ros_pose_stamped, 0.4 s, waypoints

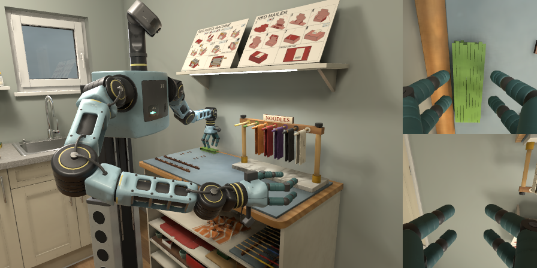R 587 -210 1092, 75 66 0, -66 75 0, 36, tips 18 -26 131, 19 26 131, -19 26 131, -19 -26 131. L 107 763 938, -1 0 -100, -52 -85 1, 49, tips 19 33 131, 19 -32 131, -19 -32 131, -19 32 131. Base. Camera 584 -904 1368, -30 93 -20, 95 30 -2
right_pose: {position: {x: 0.5872, y: -0.2100, z: 1.0924}, orientation: {x: -0.251, y: 0.662, z: 0.250, w: 0.661}}
right_gripper: {position: 0.0359}
right_thumb: {thumb_x: 0.0184, thumb_y: -0.0260, thumb_z: 0.1311}
right_index: {index_x: 0.0186, index_y: 0.0261, index_z: 0.1313}
right_middle: {middle_x: -0.0186, middle_y: 0.0260, middle_z: 0.1314}
right_ring: {ring_x: -0.0186, ring_y: -0.0257, ring_z: 0.1312}
left_pose: {position: {x: 0.1072, y: 0.7632, z: 0.9379}, orientation: {x: 0.963, y: -0.271, z: -0.003, w: 0.003}}
left_gripper: {position: 0.0487}
left_thumb: {thumb_x: 0.0185, thumb_y: 0.0326, thumb_z: 0.1310}
left_index: {index_x: 0.0186, index_y: -0.0323, index_z: 0.1308}
left_middle: {middle_x: -0.0186, middle_y: -0.0320, middle_z: 0.1309}
left_ring: {ring_x: -0.0186, ring_y: 0.0322, ring_z: 0.1307}
base: {forward: 0.0000, left: 0.0000, turn_left: 0.000}

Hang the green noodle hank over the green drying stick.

right_pose: {position: {x: 0.5872, y: -0.2101, z: 1.0923}, orientation: {x: -0.250, y: 0.662, z: 0.251, w: 0.661}}
right_thumb: {thumb_x: 0.0191, thumb_y: -0.0260, thumb_z: 0.1317}
right_index: {index_x: 0.0186, index_y: 0.0257, index_z: 0.1311}
right_middle: {middle_x: -0.0186, middle_y: 0.0265, middle_z: 0.1313}
right_ring: {ring_x: -0.0186, ring_y: -0.0263, ring_z: 0.1315}
left_pose: {position: {x: 0.1105, y: 0.7631, z: 0.9153}, orientation: {x: 0.962, y: -0.275, z: 0.001, w: -0.002}}
left_gripper: {position: 0.0489}
left_thumb: {thumb_x: 0.0185, thumb_y: 0.0319, thumb_z: 0.1310}
left_index: {index_x: 0.0186, index_y: -0.0330, index_z: 0.1309}
left_middle: {middle_x: -0.0186, middle_y: -0.0323, middle_z: 0.1310}
left_ring: {ring_x: -0.0186, ring_y: 0.0325, ring_z: 0.1308}
base: {forward: 0.0002, left: -0.0001, turn_left: 0.000}
